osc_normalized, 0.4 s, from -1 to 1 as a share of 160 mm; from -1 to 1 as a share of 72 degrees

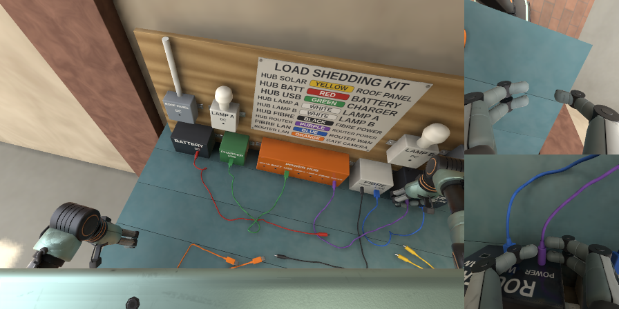R 395 -615 34, -7 -14 -99, 18 97 -15, 11, tips 0 -14 128, 12 13 129, -12 14 130. L 257 341 78, 0 0 -100, -1 100 0, 36, tips 0 27 130, 12 -26 130, -12 -26 131. Base. Head 0 58. Camera 121 -1 817, 52 0 -85, 0 -100 0

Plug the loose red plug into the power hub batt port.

[-0.217, 0.072, 0.161, 0.050, -0.024, -0.009, 0.40, 0.000, -0.032, 0.002, 0.000, 0.036, 0.002, 0.000, 0.028, 0.001, 0.000, 0.000, 0.000, 0.000, 0.000, 0.000, 0.43, 0.000, 0.000, 0.000, 0.000, 0.000, 0.000, 0.000, 0.000, 0.000, -0.002, 0.000, 0.000, 0.000, 0.000]
